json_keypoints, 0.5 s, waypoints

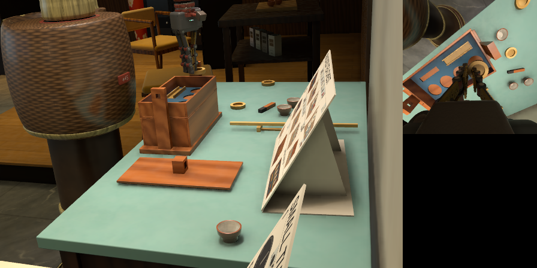R 343 178 978, 1 0 -100, 42 91 1, 9. Base. Camera 1029 -1159 1313, -42 84 -35, 90 42 -9
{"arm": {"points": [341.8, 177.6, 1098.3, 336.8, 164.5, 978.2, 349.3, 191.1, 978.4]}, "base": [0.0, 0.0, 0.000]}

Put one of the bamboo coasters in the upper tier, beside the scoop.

{"arm": {"points": [343.8, 177.4, 1050.9, 339.7, 166.1, 930.8, 350.7, 189.5, 931.0]}, "base": [-0.1, 0.0, 0.000]}
